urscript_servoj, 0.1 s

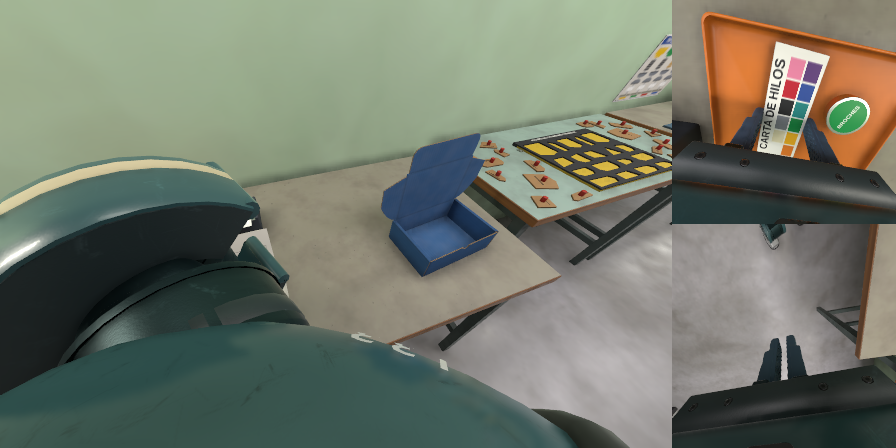R joints 95 59 -84 110 -84 99 -109, 427 -267 262, 0 0 -100, 35 94 0, 9. L joints 94 136 -123 88 88 -60 18, 7 655 19, 0 0 -100, -90 44 0, 56. Torso joints 431. Base. Head 48 46. Camera 83 60 560, 47 52 -72, 74 -67 0
servoj([1.6533, 1.0299, -1.4673, 1.9129, -1.4716, 1.7212, -1.8965]) # right
rq_move(234) # right
servoj([1.6418, 2.3682, -2.1542, 1.5441, 1.5297, -1.0407, 0.3171]) # left
rq_move(126) # left
set_torso([0.431])
set_base([0.000, 0.000, 0.0000])
set_head([0.8363, 0.8040])

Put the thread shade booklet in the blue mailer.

rq_move(233) # right
servoj([1.6387, 2.3688, -2.1507, 1.5467, 1.5299, -1.0423, 0.3187]) # left
rq_move(149) # left
set_base([0.000, 0.000, 0.0002])
